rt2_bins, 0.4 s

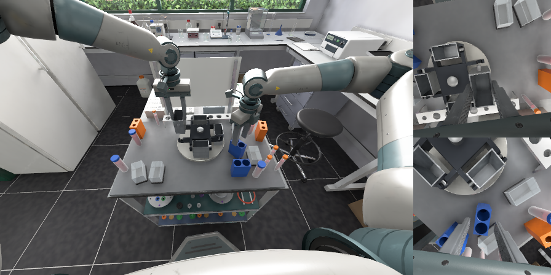R 516 -215 133, 0 0 -100, 56 -83 0, 56. L 628 45 201, 5 0 -100, 10 99 0, 44. Base. Camera 134 -13 600, 66 -9 -75, -14 -99 0

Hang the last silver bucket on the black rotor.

0 128 128 128 128 128 128 144 128 128 121 128 129 129 188 128 128 128
